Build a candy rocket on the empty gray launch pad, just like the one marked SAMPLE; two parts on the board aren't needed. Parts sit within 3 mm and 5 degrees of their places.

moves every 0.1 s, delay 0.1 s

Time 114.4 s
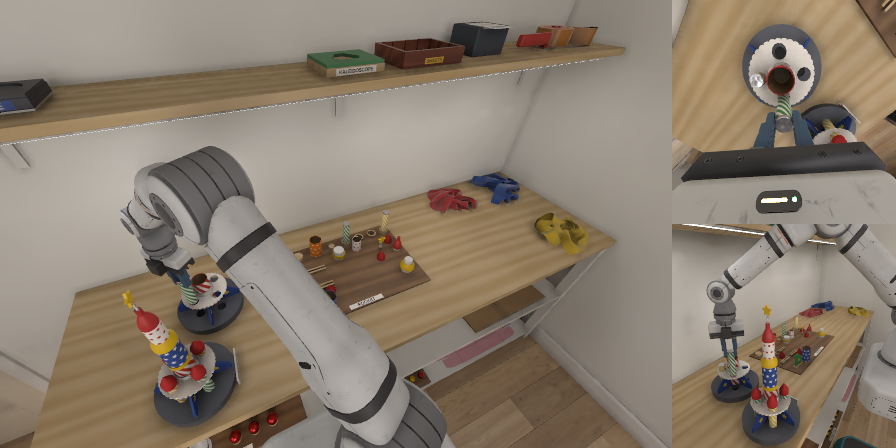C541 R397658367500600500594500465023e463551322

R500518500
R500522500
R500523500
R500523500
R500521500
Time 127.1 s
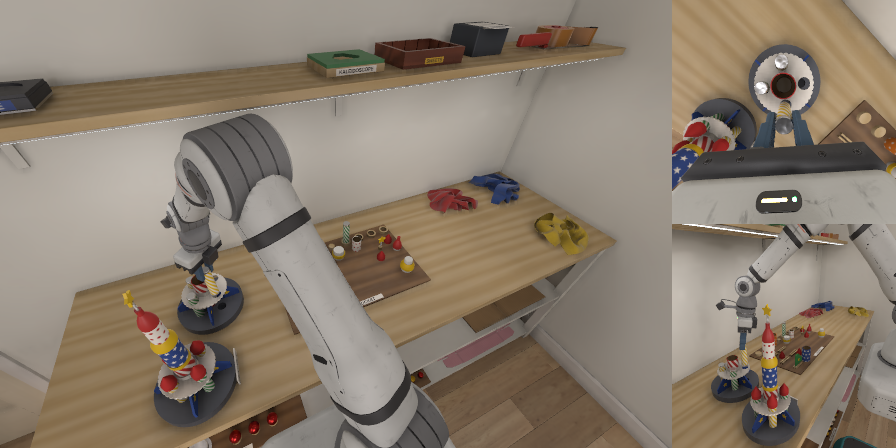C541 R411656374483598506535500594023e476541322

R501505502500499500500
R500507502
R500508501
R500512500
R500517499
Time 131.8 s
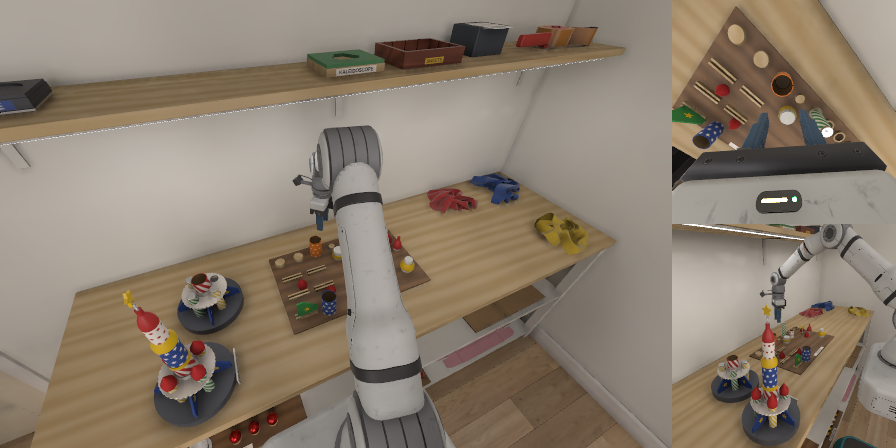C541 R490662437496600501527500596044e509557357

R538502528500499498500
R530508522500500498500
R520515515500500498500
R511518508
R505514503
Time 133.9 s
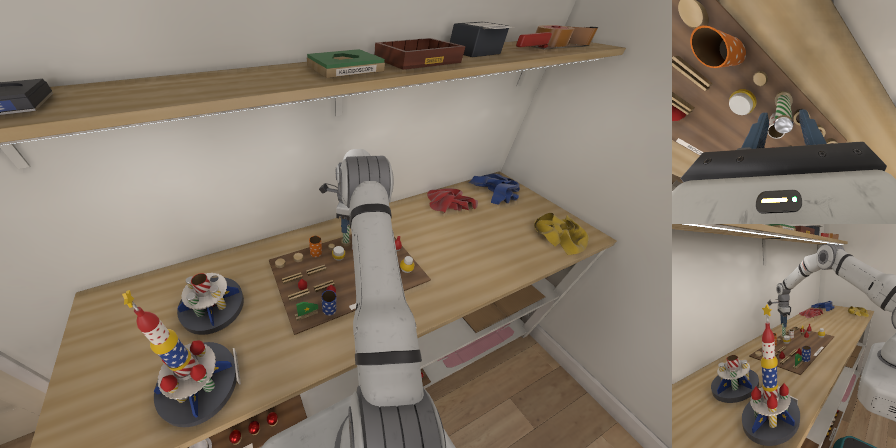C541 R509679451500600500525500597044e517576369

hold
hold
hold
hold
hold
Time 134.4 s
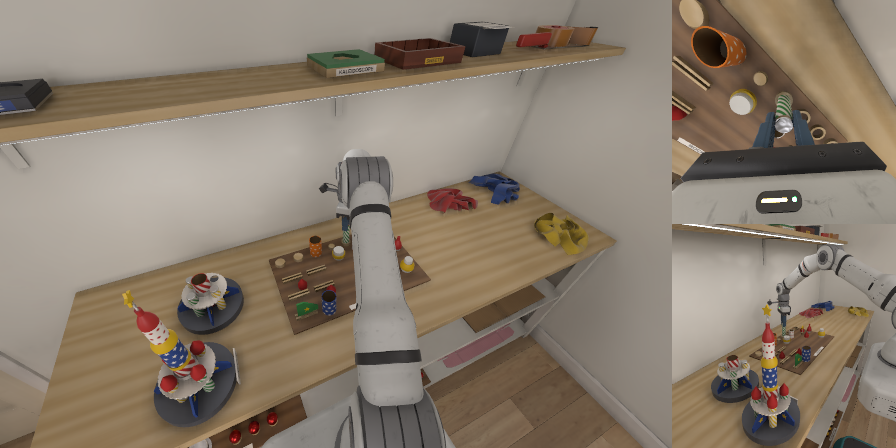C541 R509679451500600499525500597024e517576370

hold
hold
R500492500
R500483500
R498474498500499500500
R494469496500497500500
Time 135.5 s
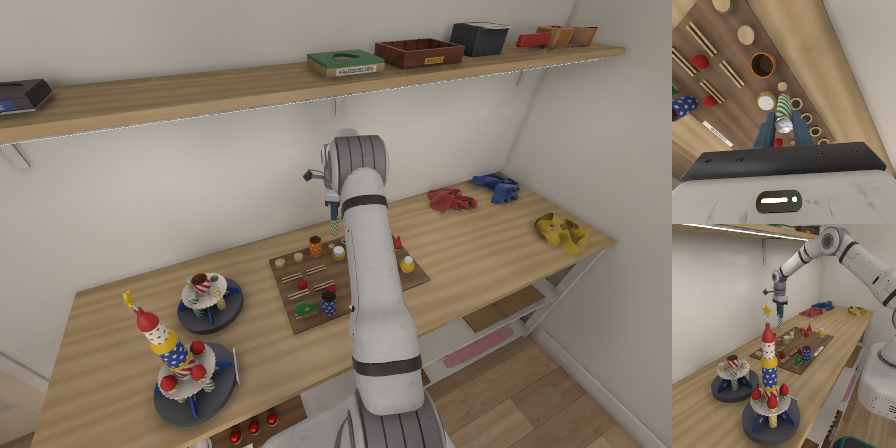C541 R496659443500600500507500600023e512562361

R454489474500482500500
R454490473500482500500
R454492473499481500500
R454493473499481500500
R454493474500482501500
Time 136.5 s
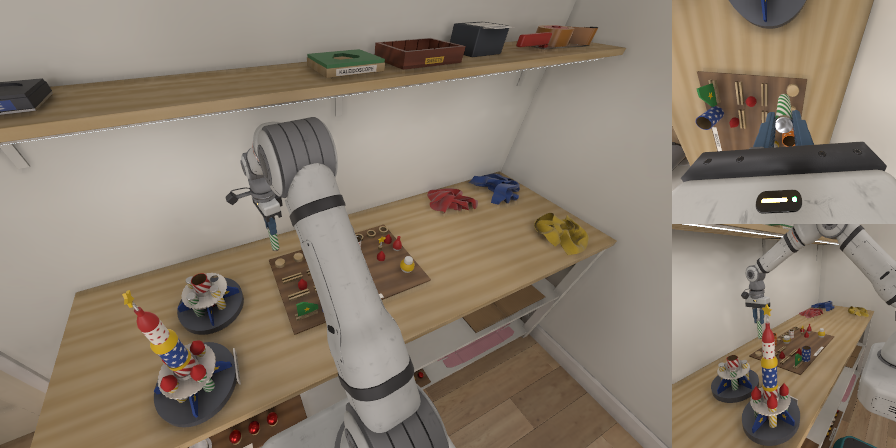C541 R447651413501600501442500581023e489549343

R455494474500482501500
R454494473500482501500
R454493473500482500500
R454494474500482500500
R456495475499482500500
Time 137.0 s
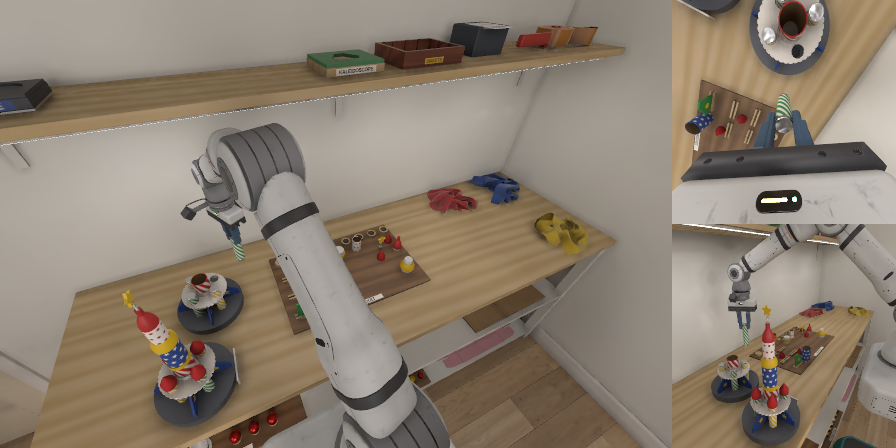C541 R423648399501600501418500557023e478548335

R461498478499484500500
R468504481500487501500
R478513487500491501500
R487519493500495501500
R495518497500498500500
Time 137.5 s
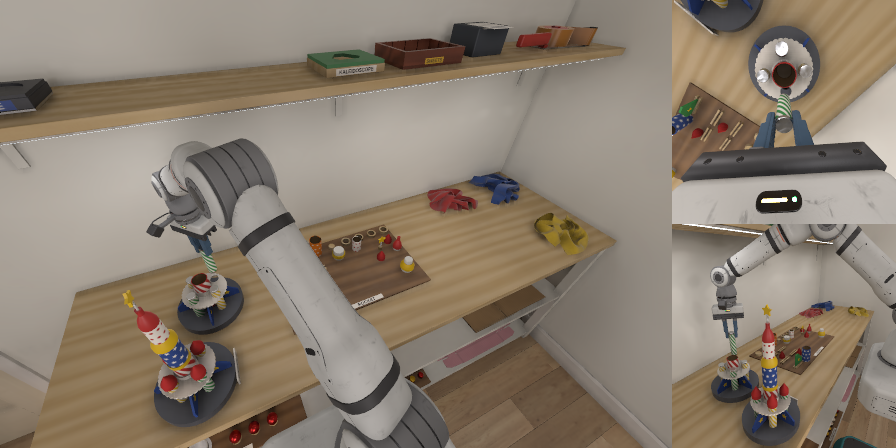C541 R406650389500600501407500536023e469552331

R499512499
R500505499
hold
hold
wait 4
R500502501
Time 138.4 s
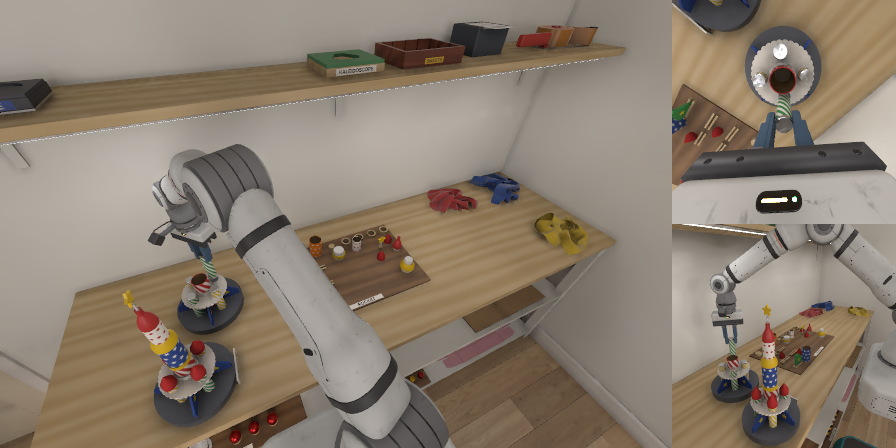C541 R405655388500600501406500535023e467554332

R500505501
R500508500
R500509500
R500512500
R500517500
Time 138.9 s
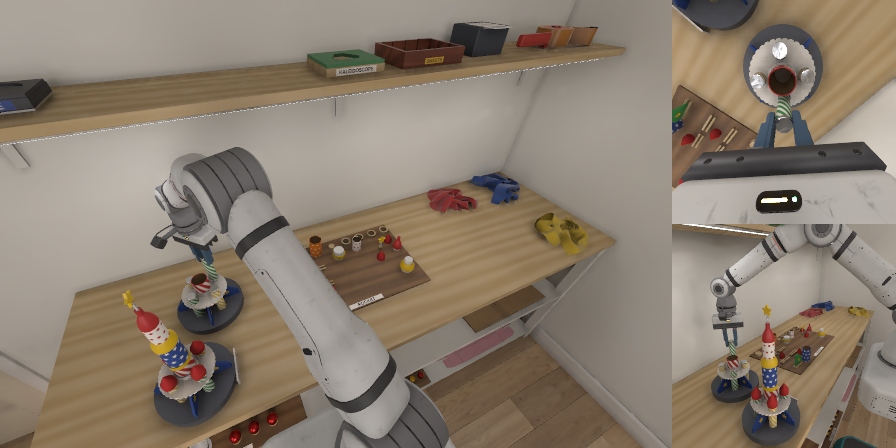C541 R405659388500600501406500535023e466556333

R500521500
R500523500
R500524500
R500523500
R500517500
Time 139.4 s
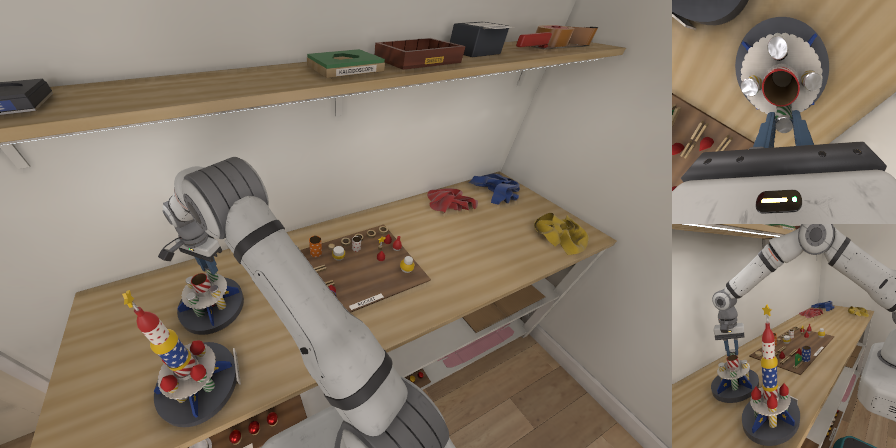C541 R405671388500600501406500535023e463561335

R500511500
R500509499
R500510499
R500507500
hold
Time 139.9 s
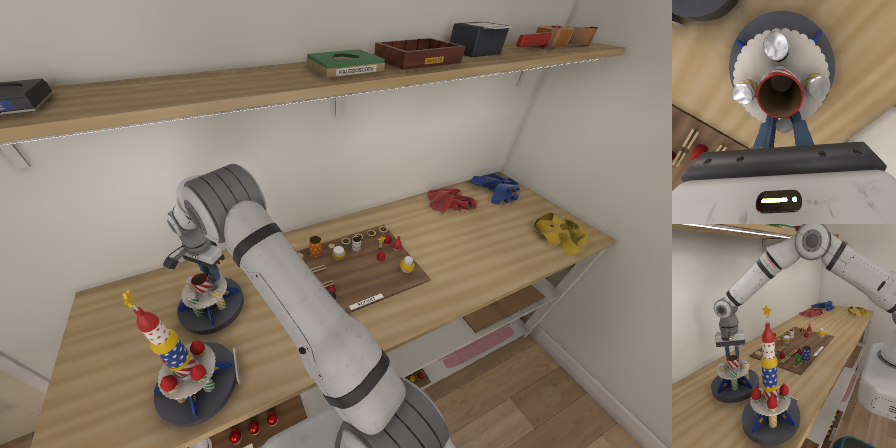C541 R405677388500600501406500535023e461565337

hold
R500500500500500500515
hold
hold
hold
hold
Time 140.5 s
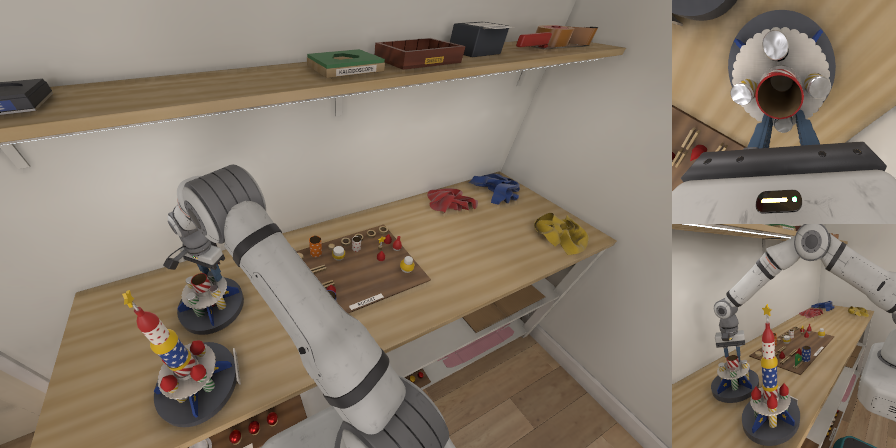C541 R405677388500600501406500535037e461565337

hold
R500498500
R500490500
R500481500
R503474500
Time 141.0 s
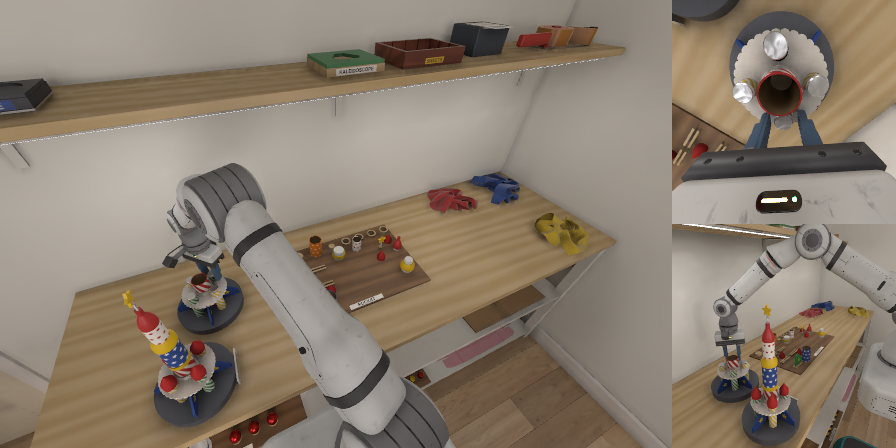C541 R405675388500600501406500535038e462564337

R507473501
R518479505
R530487509500500500513
R543496513500501500500
R550502515
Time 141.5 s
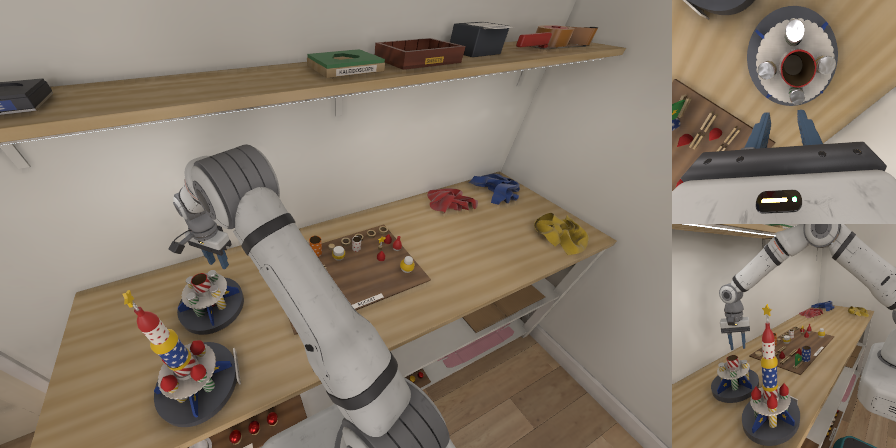C541 R414665391500600501406500535038e468556335

R553505515
R554506516500501500500
R554506516
R554505516
R553505515500501500500
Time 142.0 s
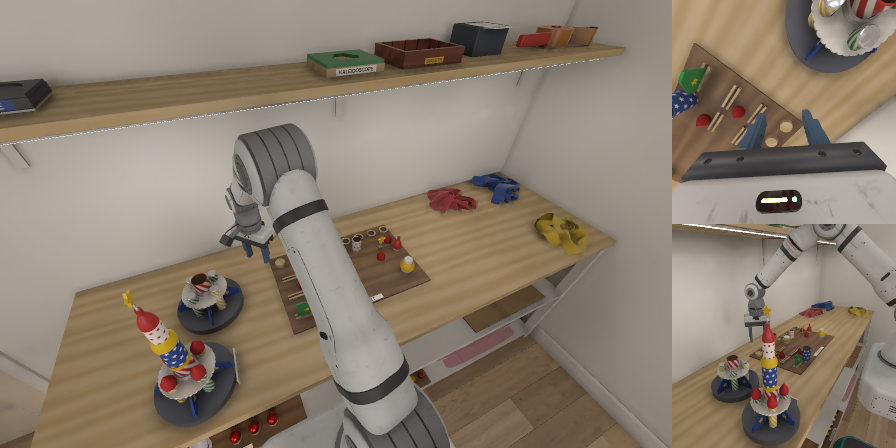C541 R443667401500600501407499536051e482550340

R553506515
R554505516500501499500
R554505516
R553505516500501500500
R553506515
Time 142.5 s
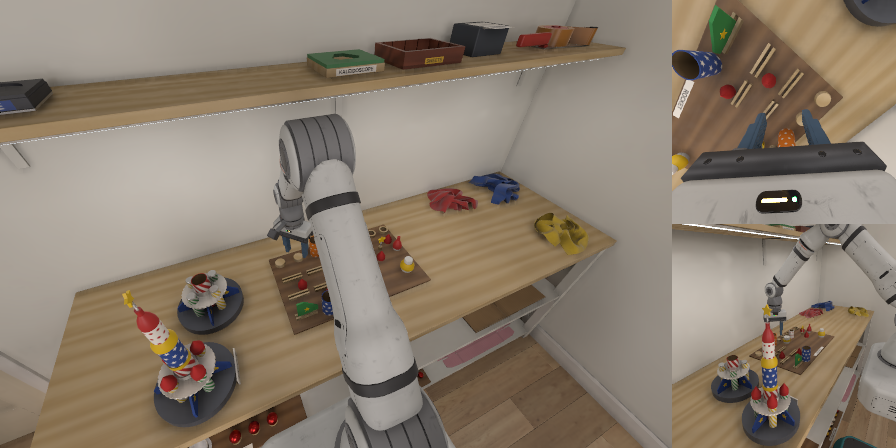C541 R471670410500600501407500538051e496548346

R554506515
R554505515500501499500
R554505516
R553506516
R553506516500501500500
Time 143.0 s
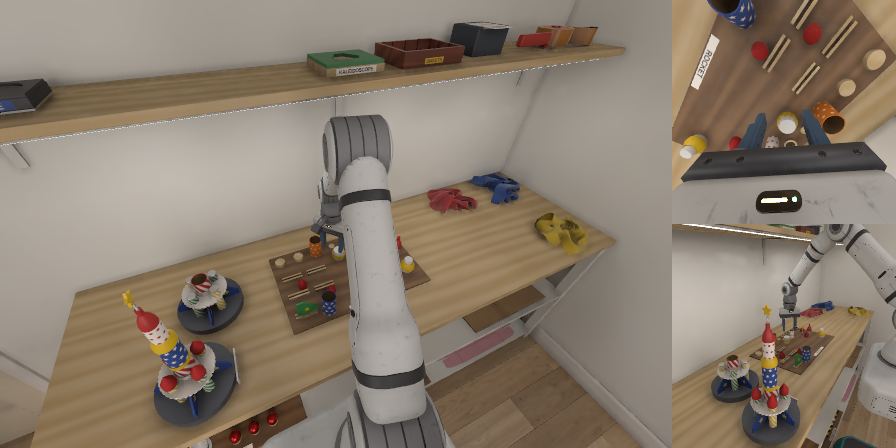C541 R500673419500600500408500539051e510550352

R553505516
R554505515500501500500
R553506515
R551507515500501499500
R546509514
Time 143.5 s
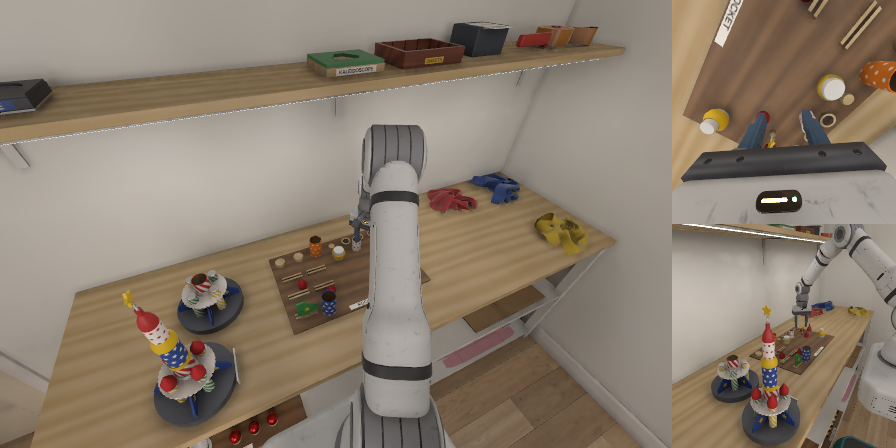C541 R528677428499600500409499541051e525556358

R535515510
R523520507
R511518503
R503512501
R500506500
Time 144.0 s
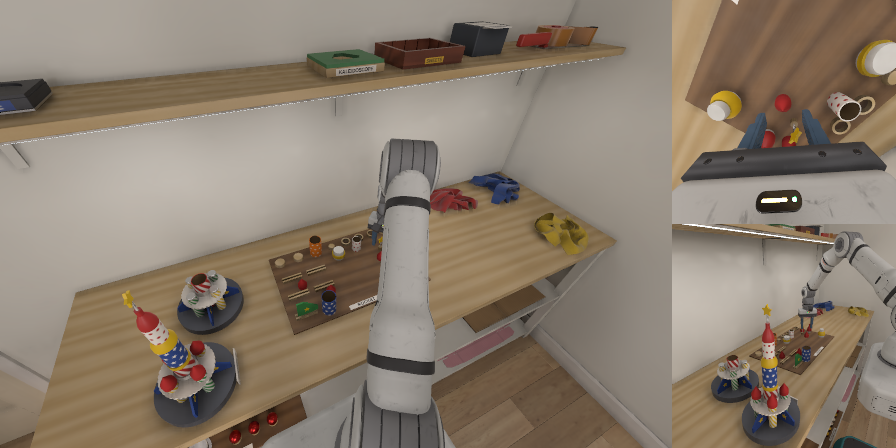C541 R542685432500600500409500541051e534564363

hold
hold
hold
hold
R500508499
R500518498500501500500
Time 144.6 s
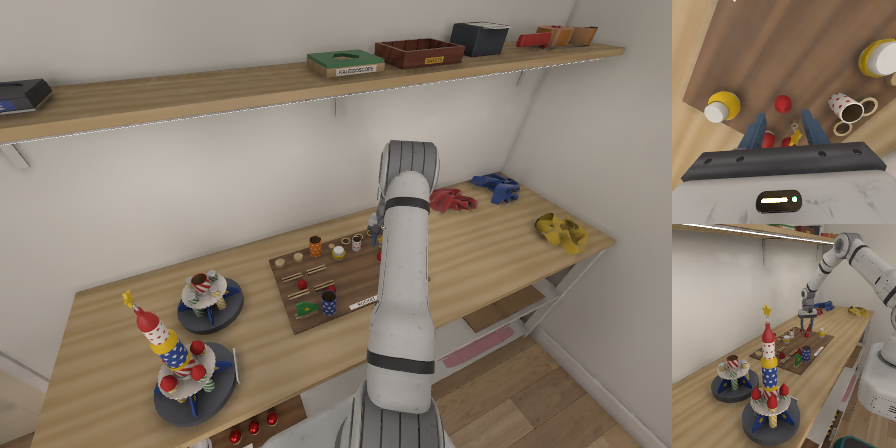C541 R542686432500600500409500541051e534565363

R500525498
R500526499
R500521500
R500513500
R500505500
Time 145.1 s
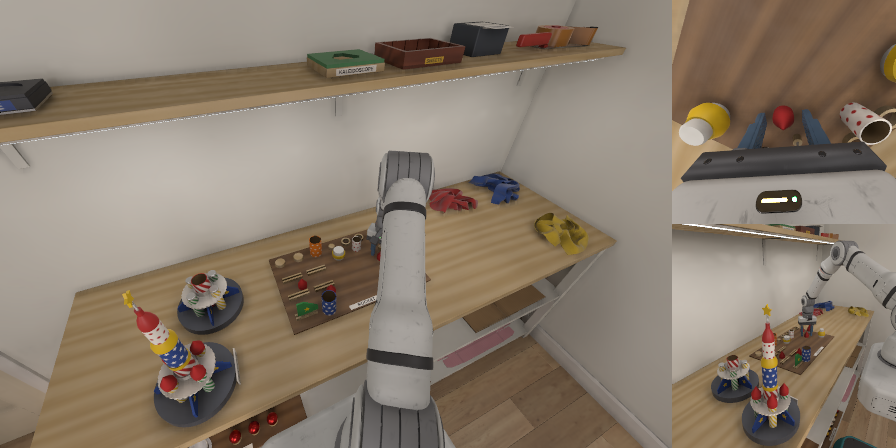C541 R542698432500600500409500542051e535572367

hold
R500500500
R500500500500500500474
hold
hold
hold
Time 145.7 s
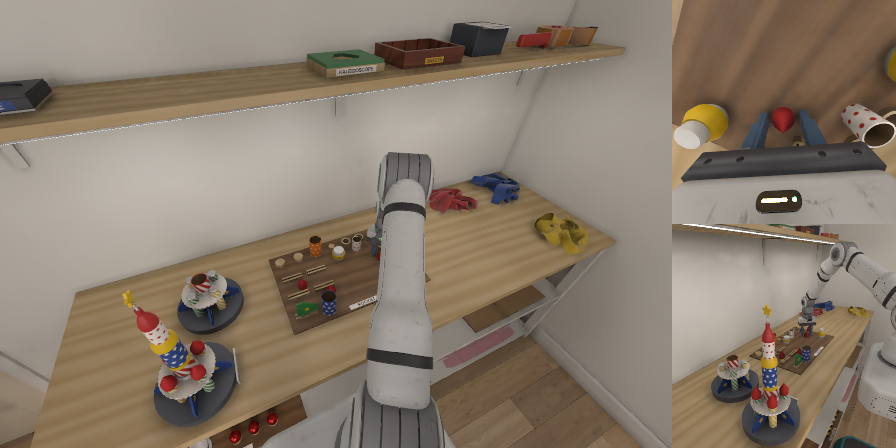C541 R542699432500600500409500542040e535573368

hold
hold
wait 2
R499491500
R496482499
R486476496
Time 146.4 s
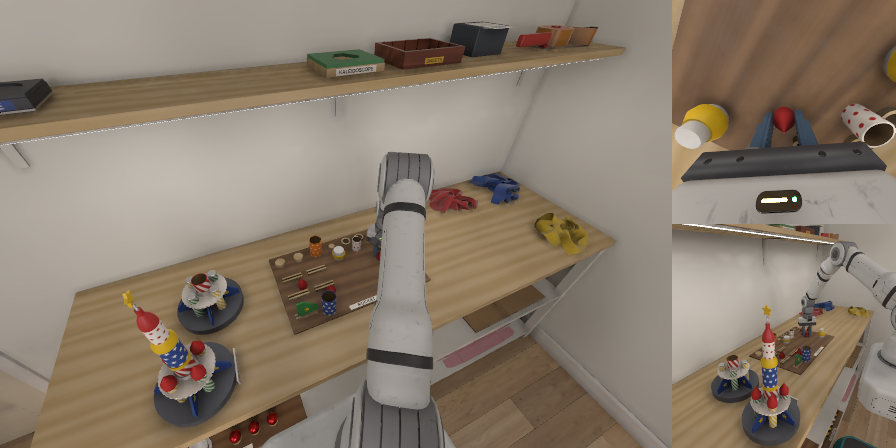C541 R542698432500600500409500542030e535572367

R474476492
R461480488500499500500
R453485486
R450488485
R449488485499499501500
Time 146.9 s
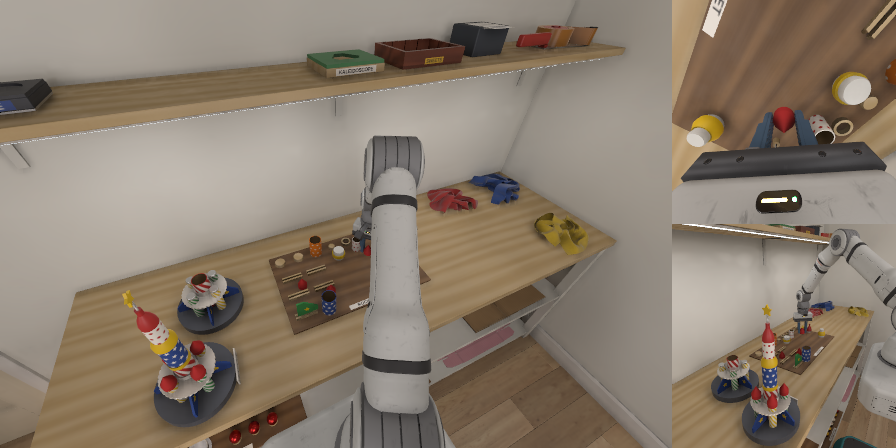C541 R526687427500600500409500541030e525562362

R449488485
R449488485
R449489485500499500500
R449488485
R449488485
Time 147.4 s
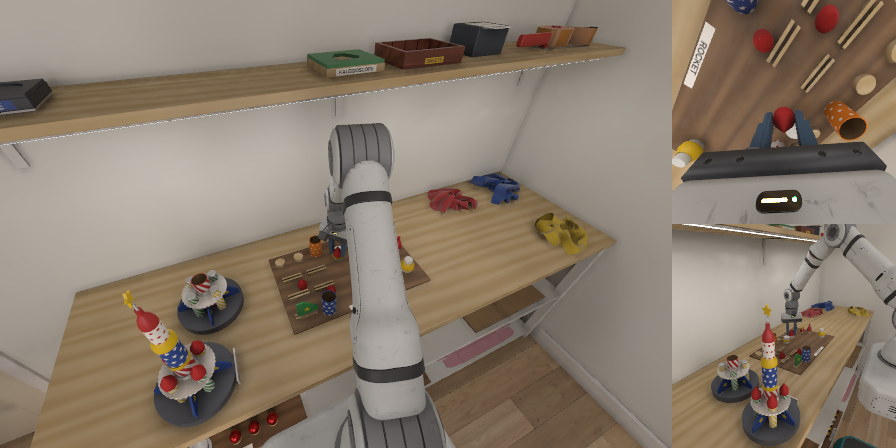C541 R499681418500600500408500540030e511554355

R449488485
R449489485500499501500
R449489485
R449488486500499500500
R449488486500499500500
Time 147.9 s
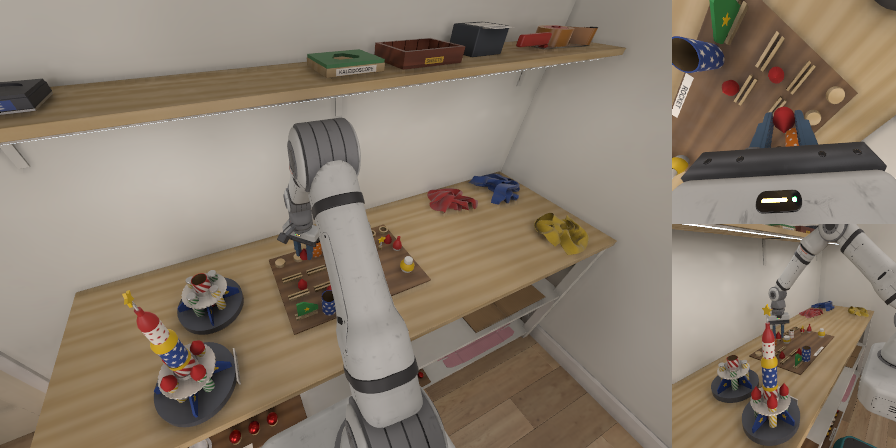C541 R472675410500600500408500539030e497551348

R449489485
R449488485
R449488485500499501500
R449489485
R449489485500499500500
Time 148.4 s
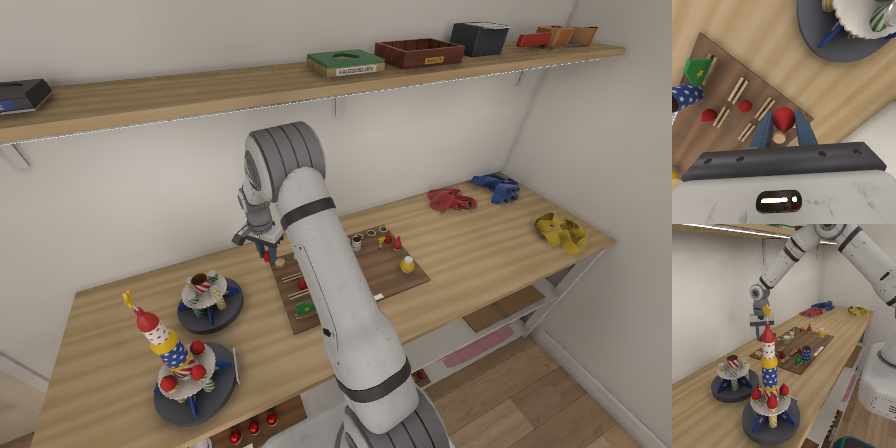C541 R444668401500600500407500537030e484550341

R449488486
R449488485500499500500
R451489485
R456493487
R463498490500499501500
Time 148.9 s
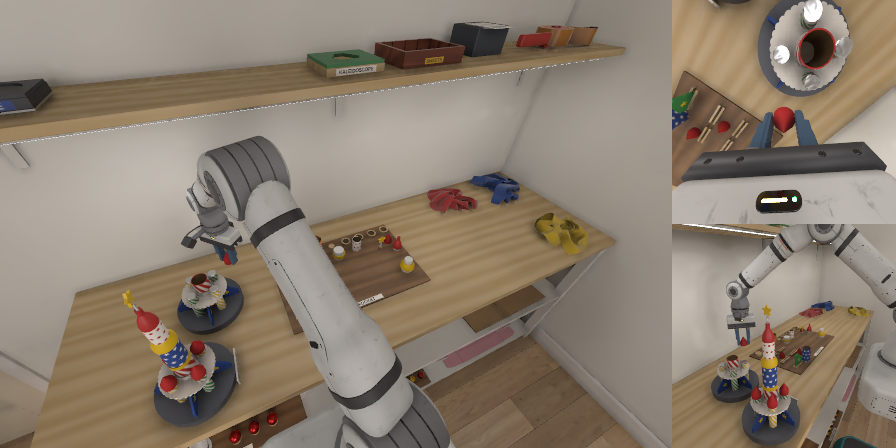C541 R417662392500600500407500536030e471554335

R474507493
R484515495
R492516498
R498512499
hold
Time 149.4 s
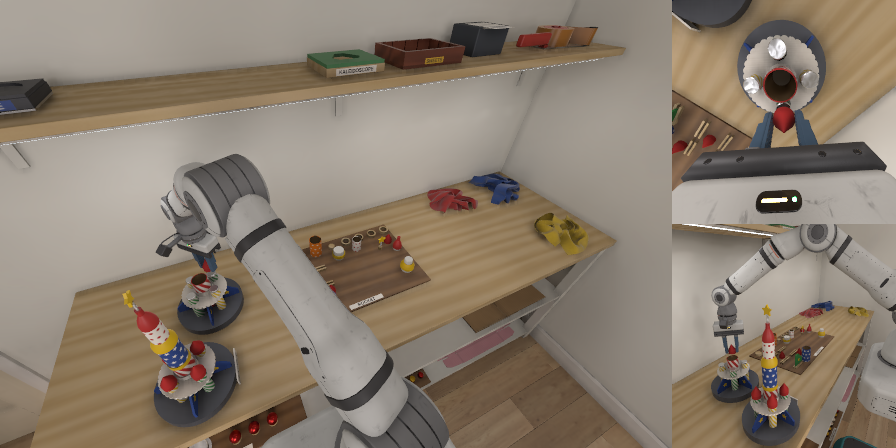C541 R405666389500600500406500535030e464560335

hold
R500500500
hold
hold
hold
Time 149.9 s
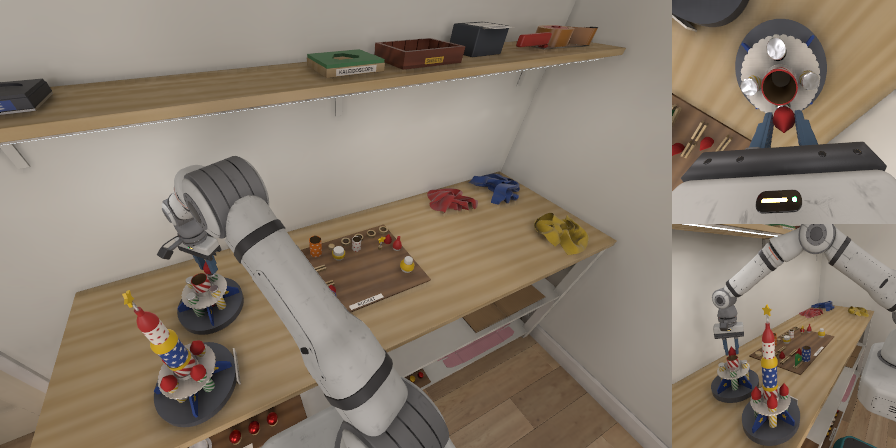C541 R404668389499600500406499535030e463560335

hold
R501502500
R501505499
R501506499
R500506499
R500507500
R500508500
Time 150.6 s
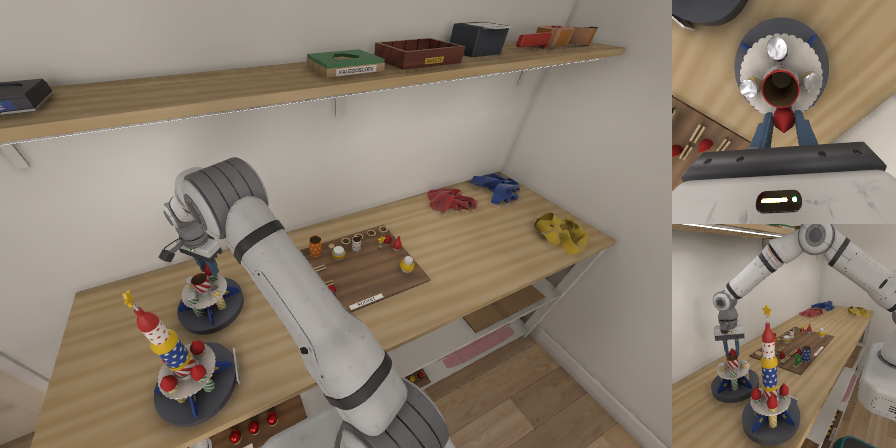C541 R405670388500600500406500535030e463561335

R500508500
R500508500
hold
R500501500
hold
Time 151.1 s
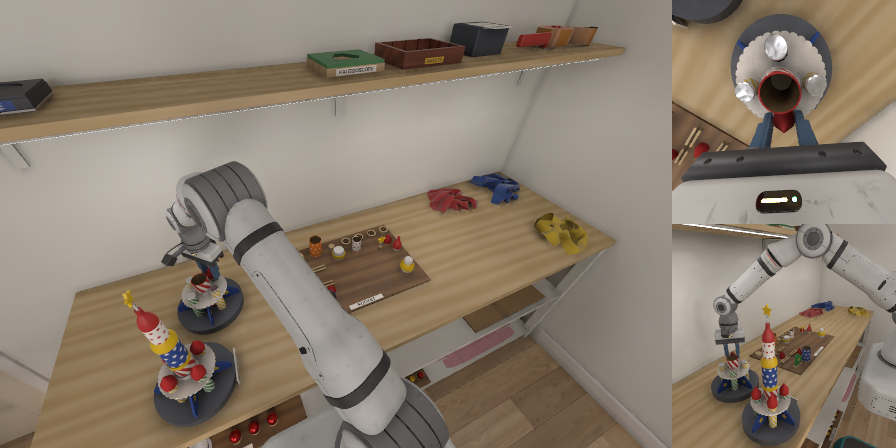C541 R405674388500600500406500535030e462563336

hold
R500500500499500500515
hold
hold
hold
R501495500
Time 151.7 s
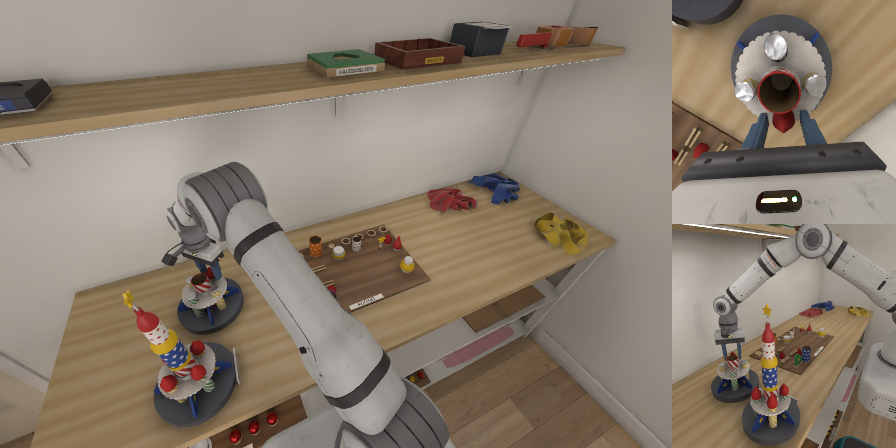C541 R405674388500600499406500535045e462564337

R500486500
R500477500
R500472500
R504471501500501500500
R510474504500502500500
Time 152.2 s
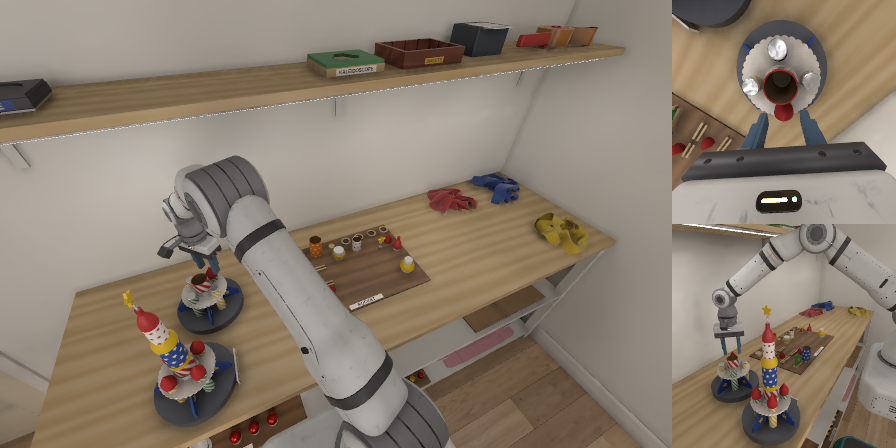C541 R405666388499600499406500535045e464560335

R521482508500505499500
R533492514500509499500
R543500519500511500500
R550505521500512500500
R552507521500513500500
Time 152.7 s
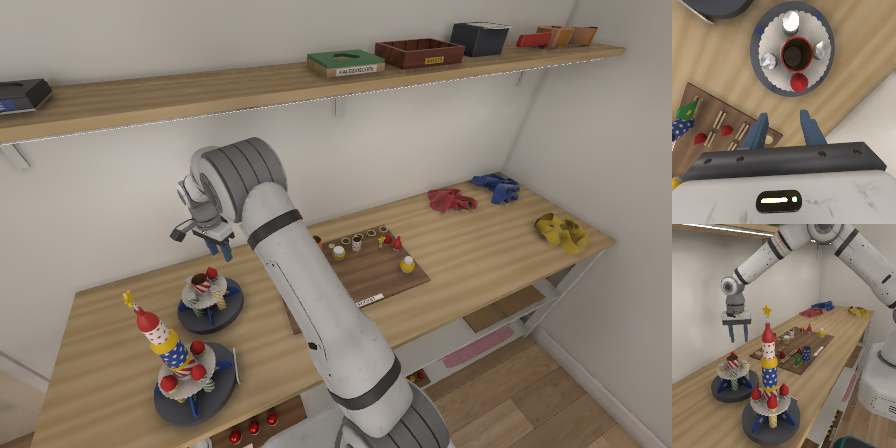C541 R418659394500600500411500546045e473553336

R551508521500513500500
R551507521500513500500
R552507521500513499500
R552507522500513499500
R551507522500513499500
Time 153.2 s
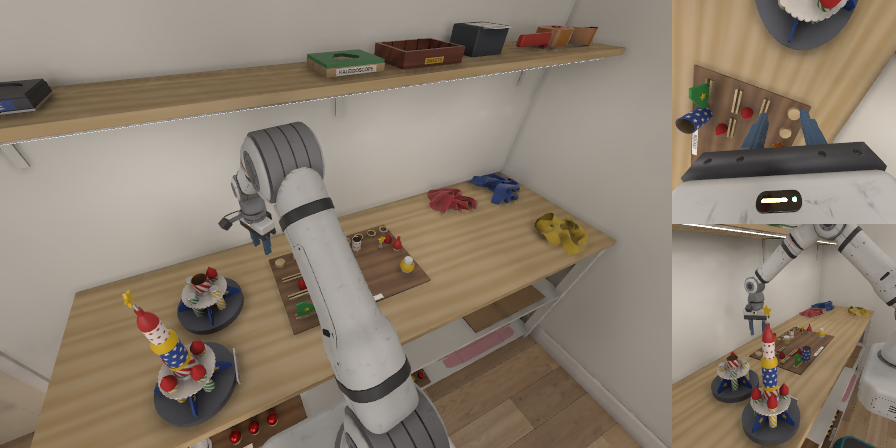C541 R445662407500600499425500566045e485550342

R551507521500512500500
R552507521501512500500
R552507521501513499500
R551507521500513499500
R551507522500513500500
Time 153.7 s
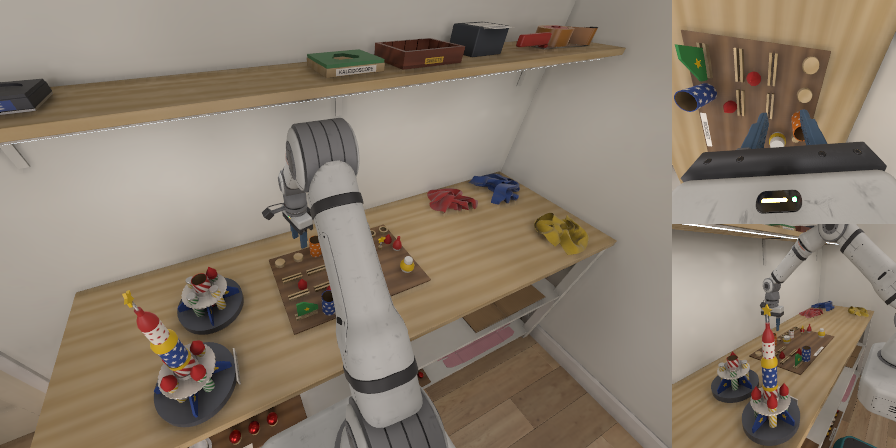C541 R473666419500600500443500582045e498551350

R552507522500513500500
R552507521500513499500
R551507521500513499500
R551507521500513500500
R551507522501513500500
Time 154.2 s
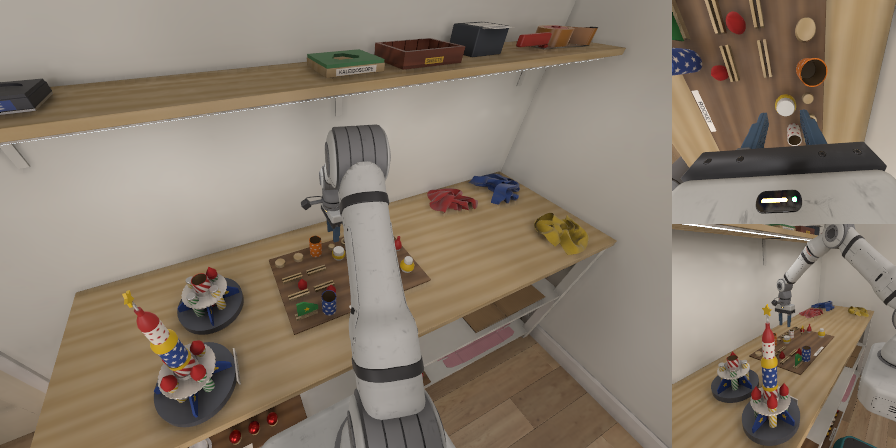C541 R500670431500600499464501593045e512557357

R551507522501513499500
R551507521500513499500
R552507521500512500500
R552507522500512500500
R550508521500513500500
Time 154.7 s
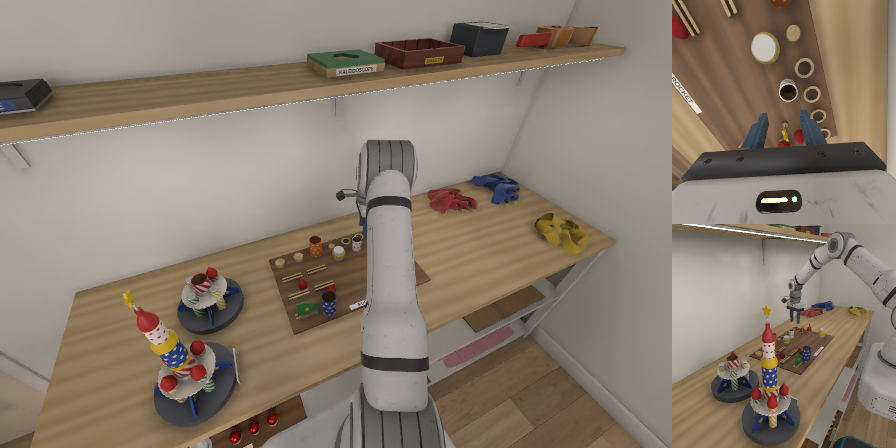C541 R528674443500600499487501599045e526566365

R547509520500512499500
R540513517501510499500
R528519512501507500500
R516520506500504500500
R506516502
